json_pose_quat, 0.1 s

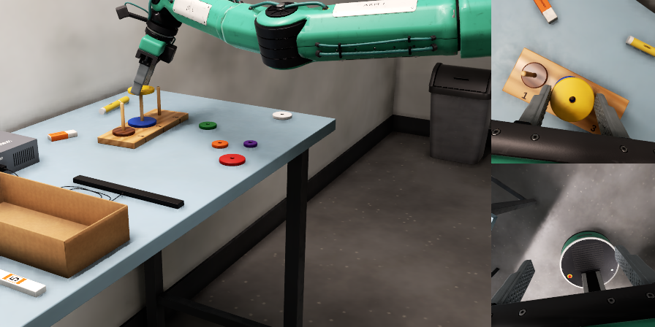R 575 58 316, 0 0 -100, 0 -100 0, 110. L 657 807 106, 15 35 -92, 92 -38 0, 59. Camera -890 985 510, 90 -25 -36, -26 -96 0
{"right": {"position": [0.575, 0.058, 0.316], "rotation": [0.001, 1.000, 0.000, -0.001], "gripper": 0.110}, "left": {"position": [0.657, 0.807, 0.106], "rotation": [0.107, -0.815, -0.546, -0.164], "gripper": 0.059}}

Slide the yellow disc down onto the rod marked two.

{"right": {"rotation": [0.000, 1.000, 0.000, -0.001]}, "left": {"position": [0.658, 0.807, 0.105], "gripper": 0.048}}
